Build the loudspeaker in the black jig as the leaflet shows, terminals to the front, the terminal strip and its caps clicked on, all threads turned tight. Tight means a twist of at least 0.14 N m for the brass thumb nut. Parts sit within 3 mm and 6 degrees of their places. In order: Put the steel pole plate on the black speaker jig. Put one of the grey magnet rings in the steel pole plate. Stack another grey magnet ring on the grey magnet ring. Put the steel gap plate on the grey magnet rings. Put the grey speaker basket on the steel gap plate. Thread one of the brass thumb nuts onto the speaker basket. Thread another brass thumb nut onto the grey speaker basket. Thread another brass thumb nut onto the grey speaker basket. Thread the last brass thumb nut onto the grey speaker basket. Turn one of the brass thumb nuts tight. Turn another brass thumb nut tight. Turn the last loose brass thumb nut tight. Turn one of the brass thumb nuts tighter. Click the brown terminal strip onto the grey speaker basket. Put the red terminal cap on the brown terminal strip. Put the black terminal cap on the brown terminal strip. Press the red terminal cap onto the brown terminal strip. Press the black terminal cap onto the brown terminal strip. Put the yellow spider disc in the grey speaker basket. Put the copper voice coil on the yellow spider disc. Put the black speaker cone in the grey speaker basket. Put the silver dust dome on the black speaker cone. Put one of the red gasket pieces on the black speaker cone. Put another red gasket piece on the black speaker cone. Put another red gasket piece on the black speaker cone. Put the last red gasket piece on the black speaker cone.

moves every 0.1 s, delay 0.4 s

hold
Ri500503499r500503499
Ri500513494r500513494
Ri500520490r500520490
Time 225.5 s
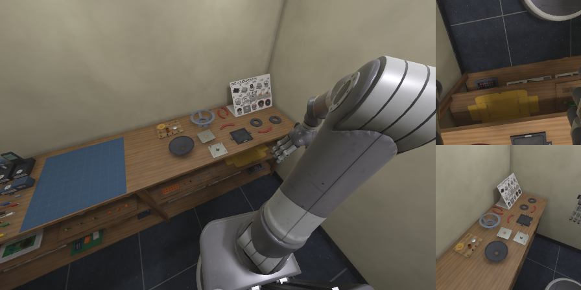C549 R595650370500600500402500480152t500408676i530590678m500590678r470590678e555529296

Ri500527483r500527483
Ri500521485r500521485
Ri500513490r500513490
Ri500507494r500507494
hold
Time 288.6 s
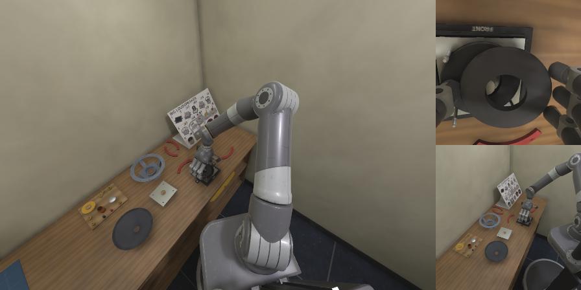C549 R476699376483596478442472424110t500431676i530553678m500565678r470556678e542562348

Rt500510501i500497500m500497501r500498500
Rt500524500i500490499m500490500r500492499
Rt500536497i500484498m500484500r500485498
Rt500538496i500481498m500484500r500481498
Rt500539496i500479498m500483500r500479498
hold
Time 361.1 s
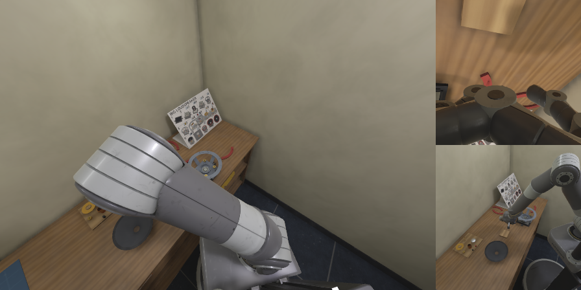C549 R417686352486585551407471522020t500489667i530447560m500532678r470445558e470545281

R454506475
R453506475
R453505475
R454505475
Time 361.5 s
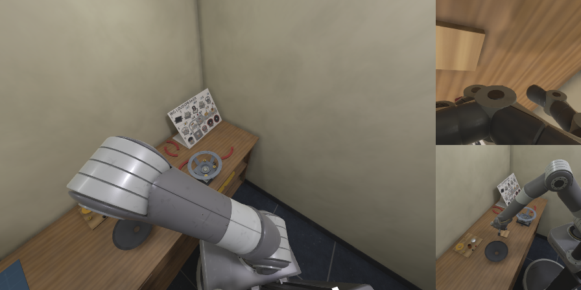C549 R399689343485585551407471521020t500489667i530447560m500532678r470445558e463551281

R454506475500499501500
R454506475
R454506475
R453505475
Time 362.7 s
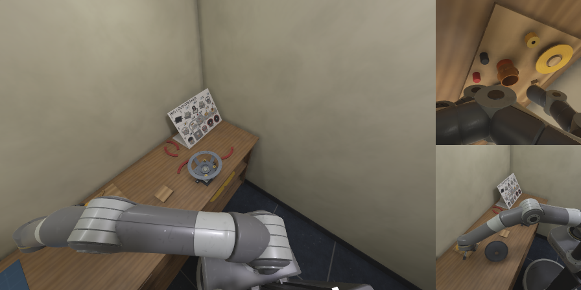C549 R339697311485585550406471521020t500489667i530447560m500532678r470445558e438594273

hold
hold
hold
hold
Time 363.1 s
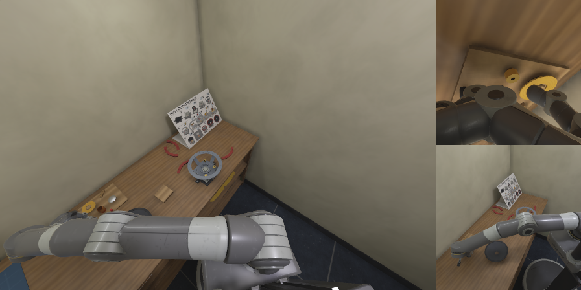C549 R333705307485585550406471520020t500489667i530447560m500532678r470445558e435609271

R500505500t500499500
R500511500
R500512500
R500509500t500500499
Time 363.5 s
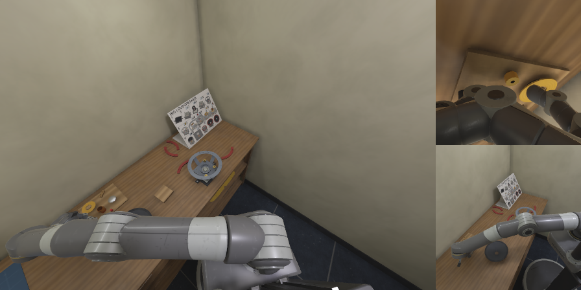C549 R333705307484585550406471520020t500489667i530447560m500532678r470445558e435608271

R500504500
hold
hold
Rt500501499m500498501
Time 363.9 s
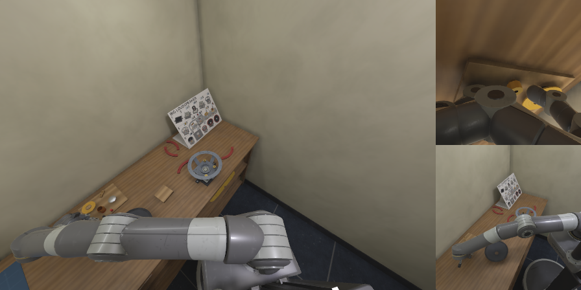C549 R332709307484585550406471520021t500488666i530447560m500532678r470445558e435612271

Rm500495499
Rm500495499
Rt500501499m500495499
Rm500495499
Rm500495499
Rm500495499
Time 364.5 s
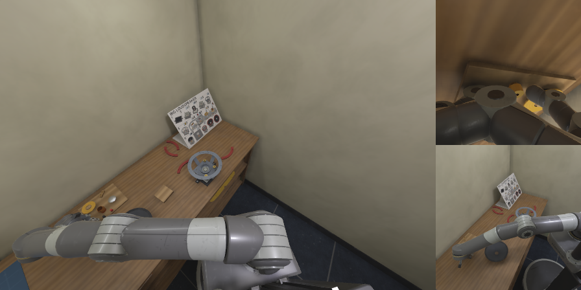C549 R332709307484585550406471520016t500489665i530447560m500528677r470445558e435612271

Rt500500499
Rt500499499
Rm500496499
hold
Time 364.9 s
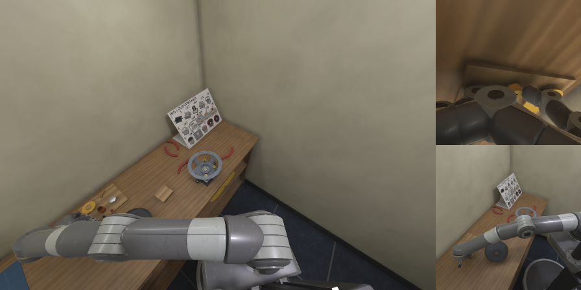C549 R332709307484585550406471520013t500489665i530447560m500525677r470445558e435612271

Rt500502499
R500498500
R500490500
R502481500
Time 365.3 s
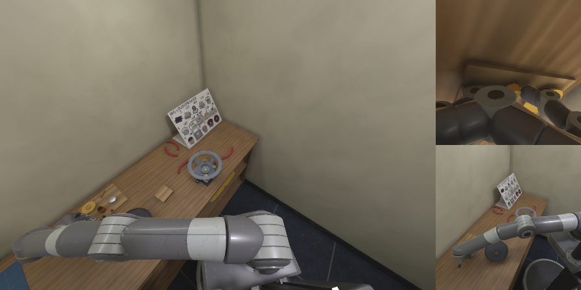C549 R332709307484585550406471520012t500488664i530447560m500524677r470445558e435612271

R513475498
R524475496
R532476494
R538478493
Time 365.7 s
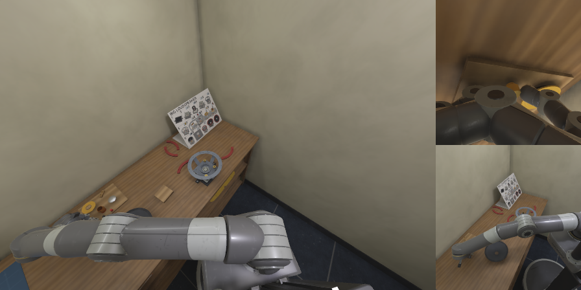C549 R333705307484585550407470520012t500488664i530447560m500524677r470445558e435608271

R542478493e520449497
R543478493
R543478492
R542479492
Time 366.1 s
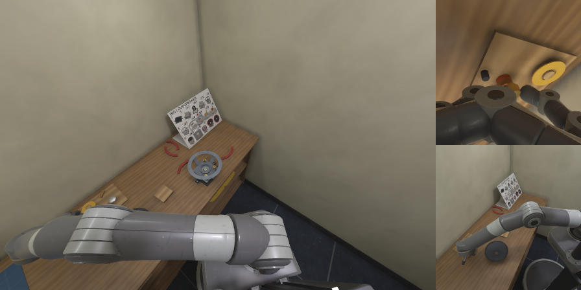C549 R346695305483585550407470519012t500488664i530447560m500524677r470445558e441584269

R535482494
R526487496
R515493497
hold
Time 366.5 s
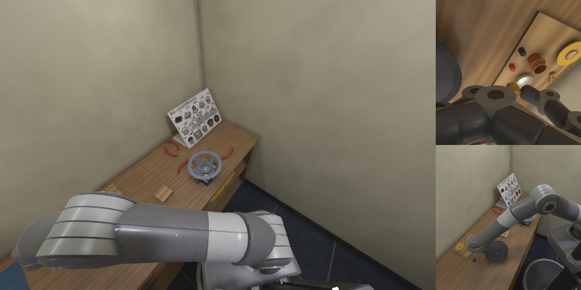C549 R366685301483585550407470519012t500488664i530447560m500524677r470445558e452564267

hold
R500500501
hold
B496500496
